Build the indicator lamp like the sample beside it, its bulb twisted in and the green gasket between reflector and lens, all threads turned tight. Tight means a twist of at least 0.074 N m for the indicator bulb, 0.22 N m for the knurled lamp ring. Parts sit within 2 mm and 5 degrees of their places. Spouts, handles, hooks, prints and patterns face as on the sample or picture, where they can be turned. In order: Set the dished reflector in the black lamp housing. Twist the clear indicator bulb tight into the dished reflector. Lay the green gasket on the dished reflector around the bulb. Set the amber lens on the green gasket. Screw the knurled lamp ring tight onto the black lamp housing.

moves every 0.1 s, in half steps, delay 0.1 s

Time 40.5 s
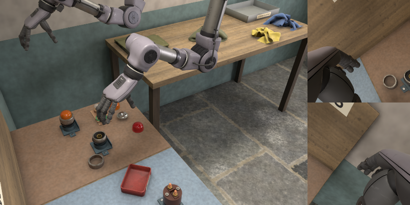C538 R379622503500600500414500449096t515488623i526605624m505606625r484606622l460602603e466609543 L464645423500600500586500551096t515512623i526395624m505394625r484394622l460398603e542628483

hold
B500502504
B501507514
B503513527
B504520541
B505526553
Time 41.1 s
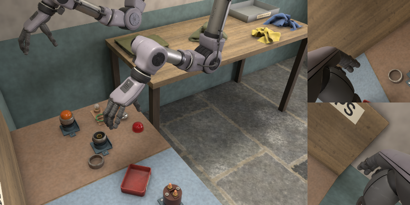C538 R383622491500600500417500444096t515488623i526605624m505606625r484606622l460602603e467609538 L472645416500600500583500556096t515512623i526395624m505394625r484394622l460398603e545628480

B506531562
B506534568
B506536573
B506537575
B506536575
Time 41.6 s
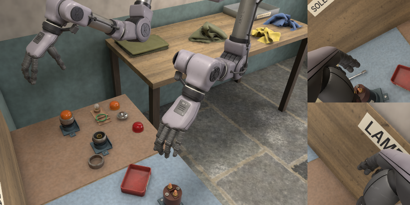C538 R408622439500600500434500425096t515488623i526605624m505606625r484606622l460602603e478609507 L514645388500600500566500575096t515512623i526395624m505394625r484394622l460398603e568628469

B505534570
B505531565
B504527555
B504521543
B503515530
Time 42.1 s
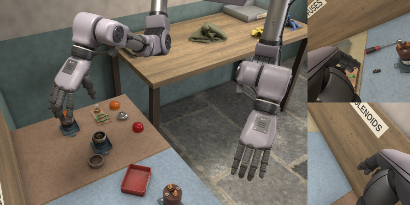C538 R445622396500600500453500412096t515488623i526605624m505606625r484606622l460602603e497609477 L560645372500600500547500588096t515512623i526395624m505394625r484394622l460398603e594628463

B502508517
hold
hold
hold
hold
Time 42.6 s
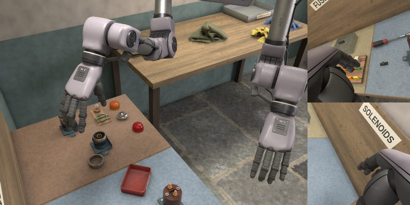C538 R452622390500600500457500410096t515488623i526605624m505606625r484606622l460602603e502609471 L568645370500600500543500590096t515512623i526395624m505394625r484394622l460398603e600628463

hold
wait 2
Rr500499500
Rr502482501l501495503
Rr504452489l507468506
Rr505438461l512441488
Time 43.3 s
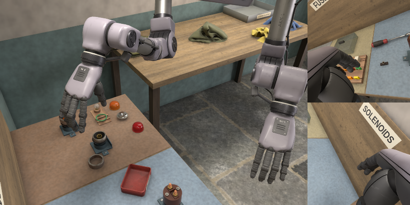C538 R452622390500600500457500410096t515488623i526605624m505606625r485595623l461599605e502609471 L568645370500600500543500590096t515512623i526395624m505394625r484394622l460398603e599628463

Rr503456449l511444462
Rl505470452
Rr500498480l501494468
Rr500500492l500500490
R500500502t500501500i500499500m500499500l500500497
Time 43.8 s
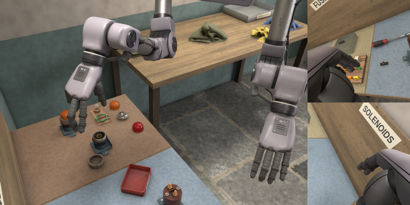C538 R452622390500600500457500410096t515488623i526605624m505606625r489540569l473538562e502609471 L568645370500600500543500590096t515512623i526395624m505394625r484394622l460398603e599628463

R496506515500498500500t500504501i500496501m500495500l500500498
R490514533500496500500t500508501i499493501m500492500
R480526559500494500500t500510501i499490501m500490500
R475534581500492500500t500511500i499489500m500489500
R476540591500490500500t500511500i499490500m500489500
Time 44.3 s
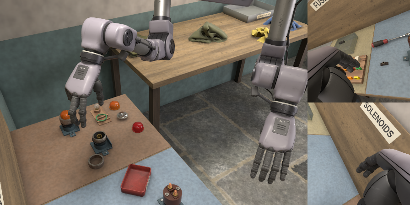C538 R449626399500600500460500408084t515497624i525596626m505597625r489540567l473537560e501613477 L568645370500600500543500590096t515512623i526395624m505394625r484394622l460398603e599628463

R480544595500488500500t500511500i499490500m500489500
R484548594500488500500t500511500i500496500m500495500r500500499l500500499
R489550596502488498500t500502500i500501500m500499500l500501500
R494552593502486498500t500501500i500499500m500498500l500500501
R499554595500486500500t500508500i500496500m500495500l500499500
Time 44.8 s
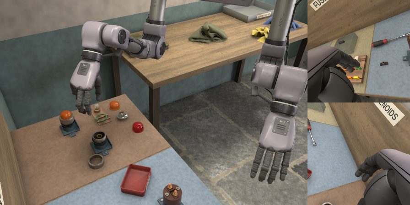C538 R445638425500600500471500404062t515510624i524587626m505586625r489540566l473538559e493625503 L568645370500600500543500590096t515512623i526395624m505394625r484394622l460398603e600628463

R504556592500486500500t501523497i499488499m500488498r500500497l500500498
R510558589500486498500t500499500i500500499m500499500r500500501l500500499
R514562589500486498500t500493500i500501500m500501500r500500501l500500501
R520564588500488500500t499486501i500505500m500506501
R521562584500488500500l500500501
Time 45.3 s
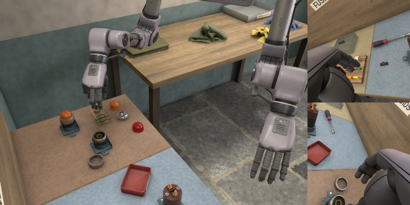C538 R447654449500600500484500401053t515514624i524583625m505581625r489540566l473537559e486626539 L568645370500600500543500590096t515512623i526395624m505394625r484394622l460398603e600627463

R523564584500486500500
R524564586500486500500t500499500
R526564586500488500500
R525564584500488500500
R523564582500488498500
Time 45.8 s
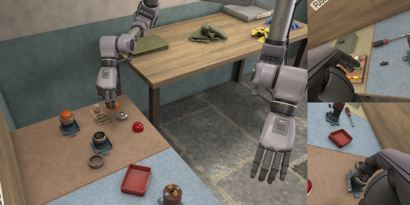C538 R454671472499600500495500400059t515510624i524584625m505584625r489540566l473537560e486617568 L568645370500600500543500590096t515512623i526395624m505394625r484394622l460398603e599627463

R521566576500488498500
R520572570502490500500
R515564545500492500500
R506550517500494500500
R501528506
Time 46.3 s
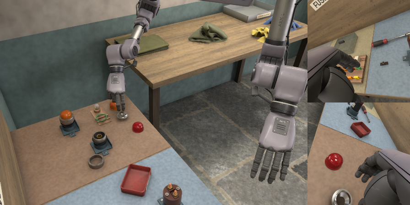C538 R459688489500600500505500400059t515510624i524584625m505584625r489540566l473537560e489609580 L568645370500600500543500590096t515512623i526395624m505394625r484394622l460398603e599628463

R500510502
hold
hold
R497516494
R497534492
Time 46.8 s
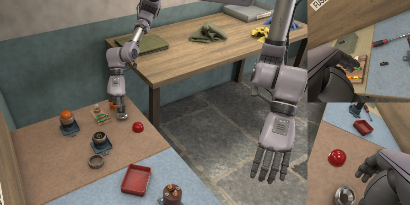C538 R458691489500600500506500400059t515510624i524584625m505584625r489540566l473537560e490610579 L568645370500600500543500590096t515512623i526395624m505394625r484394622l460398603e599628463

R499544494
R500548498
R500540500
R500526500
R500514500
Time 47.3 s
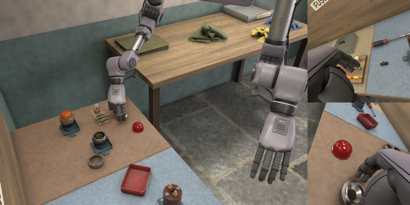C538 R458702488500600500506500400059t515510624i524584625m505584625r489540566l473537560e493615573 L568645370500600500543500590096t515512623i526395624m505394625r484394622l460398603e599628463

hold
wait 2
Rt500504500i500496500m500497500
Rt500505500i499495500m500495500
Rt500505500i499495500m500495500
Rt500504500i500495500m500495500
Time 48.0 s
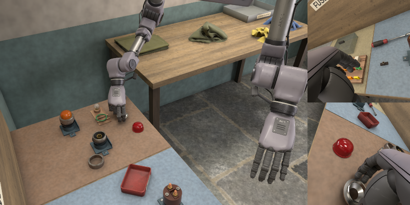C538 R458703488500600500506500400052t515513624i523580625m505580625r489540566l473537560e493616572 L568645370500600500543500590096t515512623i526395624m505394625r484394622l460398603e599628463

Rt500504500i500495500m500495500
Rt500499500i500500501m500495500
Rt500501500i500500501m500499500
Rt501507499i500498499m500499499r500500499l500500499
Rt501512499i500495499m500497499r500500497l500500497
Rt501513499i500495499m500495499
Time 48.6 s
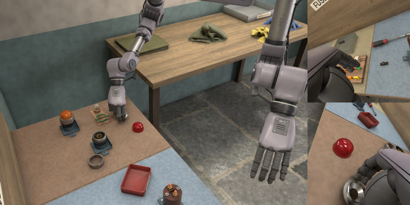C538 R458703488500600500506500400048t515514624i523578626m505577625r489540566l473537560e493616572 L568645370500600500543500590096t515512623i526395624m505394625r484394622l460398603e599628463

R498490496500498500500i499494500m500494499r500500497l500500497
R495472491500492500500i499493499m500493498r500500497l500500498
R486456467500486500500t500511498l500500498
R475450436500480500500r500500497l500500498
R466450409500478500500
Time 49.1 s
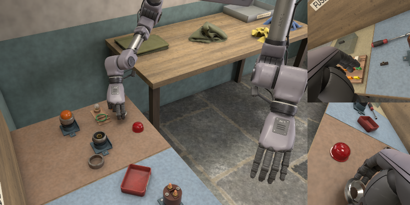C538 R457698485500600500511500401045t515516625i523576625m505576625r489540561l473537555e490615571 L568645370500600500543500590096t515512623i526395624m505394625r484394622l460398603e599628463

R461454400500476500500t501512498m500494499r500501497l500501498
R461460402500476500500
R461460400500476500500
R460462398500476500500i500495500r500501498l500501498
R461468400500476500500
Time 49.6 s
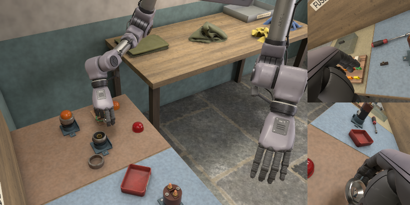C538 R447686459500600500532500405045t515516624i523576625m505576625r488541558l473538553e479622549 L568645370500600500543500590096t515512623i526395624m505394625r484394622l460398603e599628463

R469486417500478500500
R482514450500484500500
R494528479500490500500r500501500l500501499
hold
R498504500
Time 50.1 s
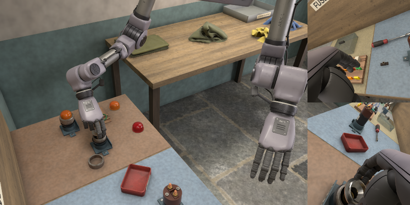C538 R440685442500600500548500412045t515516624i523576626m505576625r488542556l472539551e473624525 L568645370500600500543500590096t515512623i526395624m505394625r484394622l460398603e599628463

R500502502500500500500
hold
R500506500499500506500
R502516502494500519500
R504522504494500521500
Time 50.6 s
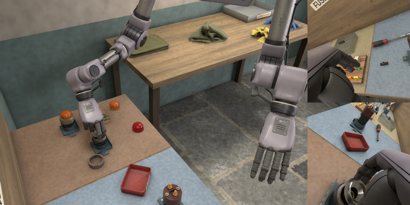C538 R440686442498600500549501413045t515516624i523576626m505576625r488543556l472540550e474624525 L568645370500600500543500590096t515512623i526395624m505394625r484394622l460398603e599628463

R504520504
R498512500
hold
hold
hold
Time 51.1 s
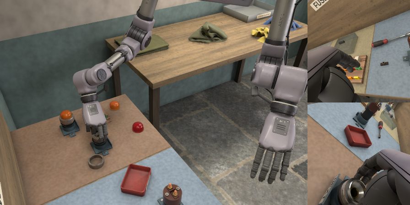C538 R440690442489599497548503413045t515517624i523576626m505576625r488543556l472540550e478625526 L568645370500600500543500590096t515512623i526395624m505394625r484394622l460398603e599627463

Rt500508499i500496499m500495499
Rt500503500i500499500m500498500
Rt500499500i500501500m500501500
hold
R500502500498498500500t500499500m500501500
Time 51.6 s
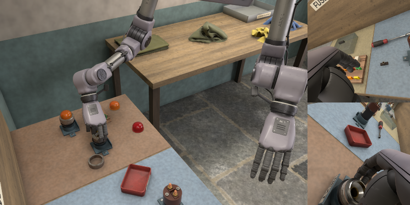C538 R440690442489599497548503413047t515516624i523578626m505577625r488543556l472540550e478625527 L568645370500600500543500590096t515512623i526395624m505394625r484394622l460398603e599628463

R500498500t500499500i500501500m500501500
R500482502500496500500t500497500i500503500m500503500
R499462508502492498500t500495500i501506500m500505500r500499503l500499503
R492450533502486496500t500497500i500504500r500499505l500499504
R483452562502482496500r500499505l500499505
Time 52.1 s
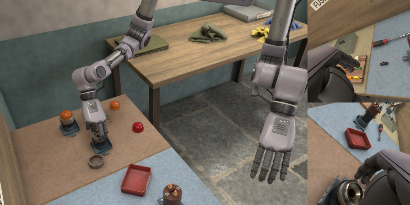C538 R440686443490599496552502414054t515512624i524581626m505581625r488543557l472540551e477625528 L568645370500600500543500590096t515512623i526395624m505394625r484394622l460398603e599628463

R478472587504480496500r500499505l500499505
R475494599503480494500r500499504l500499504
R474504606501480494500r500498504l500499503
R474506608501480494500l500499502
R476508605503478494500
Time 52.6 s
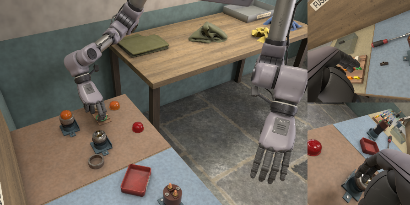C538 R435680465494600497566502425057t515511624i524583626m505583625r489541564l473538558e462615549 L568645370500600500543500590096t515512623i526395624m505394625r484394622l460398603e600628463

R474508606503478494500r500500501
R475508601504480496500
R476512595504482496500
R484520570504486496500
R491524541504490498500
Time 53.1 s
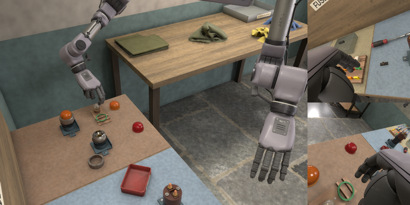C538 R428682493499600499579500439057t515511624i524583626m505583625r489540566l473537559e449598564 L568645370500600500543500590096t515512623i526395624m505394625r484394622l460398603e599627463

R498516516502494498500
hold
hold
hold
R502516498t500502500i500499500m500498500
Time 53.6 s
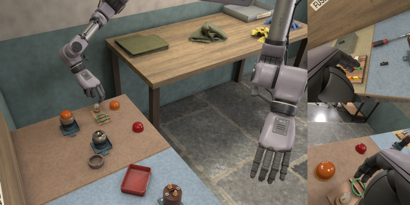C538 R427686499501600500582499443057t515511624i524583626m505583625r489540566l473537559e449598564 L568645370500600500543500590096t515512623i526395624m505394625r484394622l460398603e599628463

R502532498t500506500i500495500m500495500
R504540498t500509500i499492500m500492500
R502538500500502502500t500511500i499490500m500490500
R500532500t500502500i500499500m500499500
R500522500t501506499i500497499m500497499r500500498l500500499
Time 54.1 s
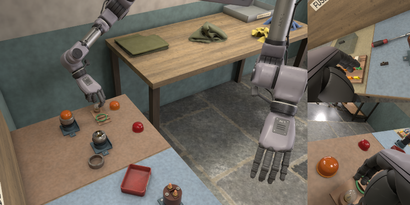C538 R427693498500600500582500442042t515519624i523576626m505575625r489540566l473537559e453605560 L568645370500600500543500590096t515512623i526395624m505394625r484394622l460398603e599628463

R500512500t500499500i500497500m500498500r500501500l500500501
Rt500503500i500495500m500495500r500500501
Ri500498500m500499500r500500501l500501500
Rt500500501i500499500m500499500
Rt500499500i500499500
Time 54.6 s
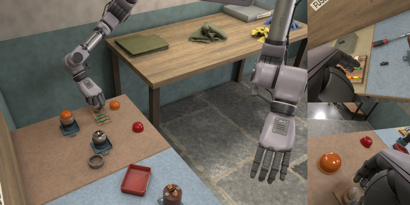C538 R427696498500600500582500442033t515523624i523571625m505571625r489540566l473538559e455607558 L568645370500600500543500590096t515512623i526395624m505394625r484394622l460398603e599628463

Rt500504499i500497499m500497499r500500499
Rt500501500i500499500m500499500r500499500l500499501
R498500500r500499500
Rr500500501
hold
Rr500501500
hold
Rt500504500i500496500m500497500
Rt500506500i500495500m500495500
Ri500495500
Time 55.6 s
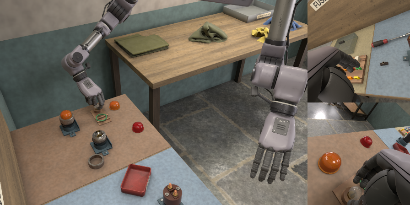C538 R427696498500600500582500442029t515525625i522568625m505569625r489540566l473537560e455607558 L568645370500600500543500590096t515512623i526395624m505394625r484394622l460398603e599628463

Rt500505500i499495500m500495500
Rt500505500i500495500m500495500
Ri499494500
Rt500502499i500498499m500499500
Rt501510497i500496498m500497498r500500499l500500499
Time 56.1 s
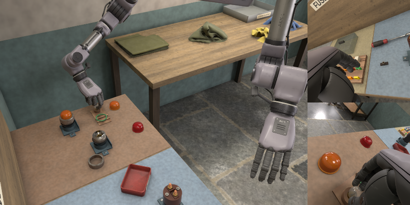C538 R427696498500600500582500442019t514529625i522563626m505563626r489540566l473537560e455607558 L568645370500600500543500590096t515512623i526395624m505394625r484394622l460398603e599628463

Rt502518494i499493497m500494497r500500497l500500497
R500500500t503522493i499490497m500492496
R500490498500496500500t502520494i499489497r500500497l500500497
R500472496500492500500m500491497r500500497l500500498
R504456479500488500500l500500498
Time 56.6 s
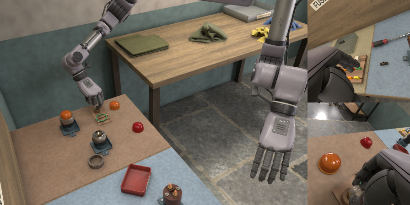C538 R427695498500600500583500444016t515532624i522563626m505563625r489540563l473537556e454606558 L568645370500600500543500590096t515512623i526395624m505394625r484394622l460398603e599628463

R512448448500484500500r500500497l500500498
R519454421500480500500
R524466405500478500500r500501497l500501498
R523474399500478500500
R523476399500476500500
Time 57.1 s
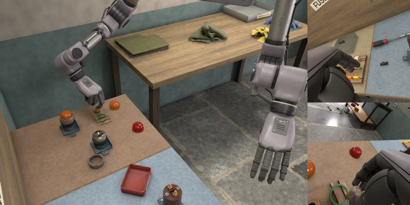C538 R431683480499600500591500459016t514531624i522563626m505562625r488541558l473538554e455610550 L568645370500600500543500590096t515512623i526395624m505394625r484394622l460398603e599628463

R525476397500476500500r500501498l500501498
R524476395500476500500
R525478399502478500500
R523480403502480500500
R521490417500482500500m500491496r500501500l500501499
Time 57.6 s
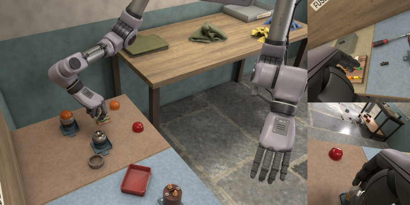C538 R438677453500600500598500479016t514531624i522563626m505562625r488542556l473539551e463618519 L568645370500600500543500590096t515512623i526395624m505394625r484394622l460398603e599628463

R514504442500484500500
R507512471500490500500
hold
hold
hold
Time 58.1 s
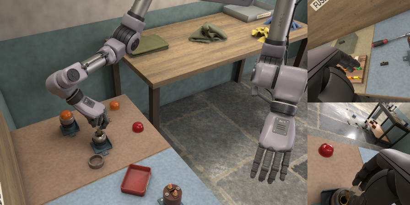C538 R441678442500600500599500489016t514531624i522563626m505562625r488543556l472540551e467616501 L568645370500600500543500590096t515512623i526395624m505394625r484394622l460398603e599628463

hold
R498516498
R498530498
R500528498
R500522500
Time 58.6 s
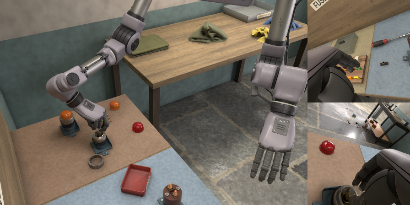C538 R440682442500600500599500488016t514531624i522563626m505562625r488543556l472540551e467616500 L568645370500600500543500590096t515512623i526395624m505394625r484394622l460398603e599628463

R500520500
R500518500
hold
hold
R502504500
hold
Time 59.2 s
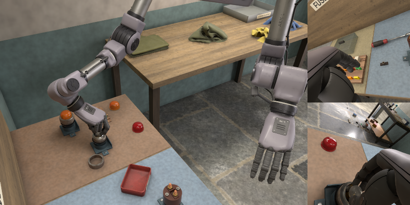C538 R440685442500600500599500488016t514531624i522563626m505562625r488543556l472540551e467615498 L568645370500600500543500590096t515512623i526395624m505394625r484394622l460398603e599627463

R502504500500502500500t504522492i499487496m500490496
R502504500500518500500t504524491i499486495m500490495
R500504500500540500500m500489495
R500504500500562500500
R500504500500580500500m500490496
R500504500500586500500t502524491
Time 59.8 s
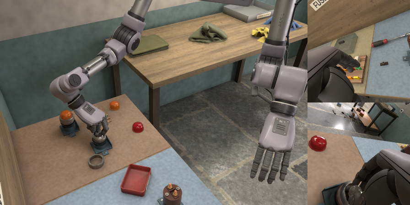C538 R440686442500600500593500462015t516532624i522563625m505561624r488543556l472540551e467618506 L568645370500600500543500590096t515512623i526395624m505394625r484394622l460398603e599628463

R500504500500588500500
R500504500498586500500
R500504500498586502500
R500504500498588502500
R498504500500588500500
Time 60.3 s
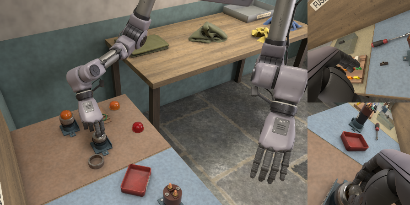C538 R440686442500600501539501408016t516531624i522563625m505561625r488543556l472540551e475624527 L568645370500600500543500590096t515512623i526395624m505394625r484394622l460398603e599627463

R498502500500590500500
R498502500500586502500
R498502500498564502500
R496502500500544502500
R494502503500530502500
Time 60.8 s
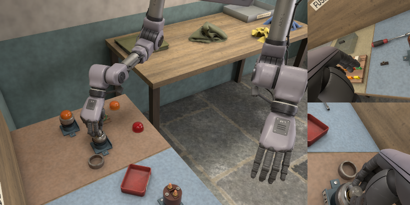C538 R441686442501600500467500406015t512531624i522561625m505562625r488543556l472540551e493628531 L568645370500600500543500590096t515512623i526395624m505394625r484394622l460398603e599628463

R494502503500524502500
Rt509525491i499490496m500489495
R494502503502506502500
R496500500500500500500t512525491m500488495
hold
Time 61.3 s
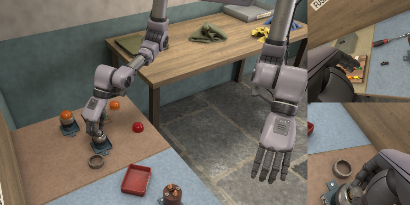C538 R441686442500600500452500412015t509531624i522560625m505563625r488543556l472540551e497629529 L568645370500600500543500590096t515512623i526395624m505394625r484394622l460398603e599628463

R496500502
hold
Rt512526491
R498500500500500500500
Rt513526490
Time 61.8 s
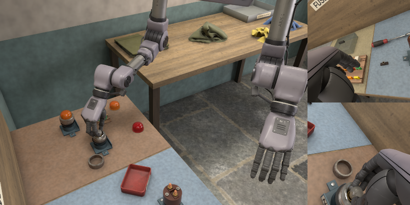C538 R441686442501600500453500412015t510531624i522560625m505563625r488543556l472540551e497629530 L568645370500600500543500590096t515512623i526395624m505394625r484394622l460398603e599628463

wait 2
Rt512522492i499491497m500490495
Rt505509498i500496499m500496498
Rt500499500i500501500m500500501
Rm500501500
Rt501500500i500501500
R498498502500500500500t501500500i500501500m500501500
R498482502500492500500t501498500i500502500m500502500
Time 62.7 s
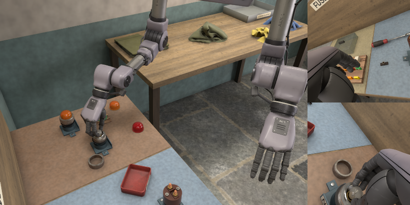C538 R441686442501600500453500412019t510529624i522562625m505564625r488543556l472540551e497629530 L568645370500600500543500590096t515512623i526395624m505394625r484394622l460398603e599628463

R497466508500482500500t502494500i501506500m500506500r500499502l500499502
R494460535500474500500t503491500i501510500m500509500r500499505l500499504
R491468563500468500500t503490500i501512500m500511500r500499505l501498505
R487492586500464500500t503490500i501512500m500512500r500499505l500498505
R485518596500462500500t502490500i501512500m500511500r500499505l500499505
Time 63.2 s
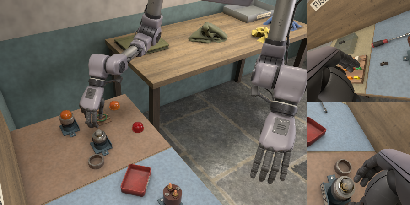C538 R439678451500600500473500404040t513519624i523574625m505575625r488542561l473538555e489627540 L568645370500600500543500590096t515512623i526395624m505394625r484394622l460398603e599628463

R485532600500460500500i501507500m500507500r500498504
R485534600500460500500m500503500r500499503
R485536596502462500500l500500501
R486536588502466500500
R489536564500472498500
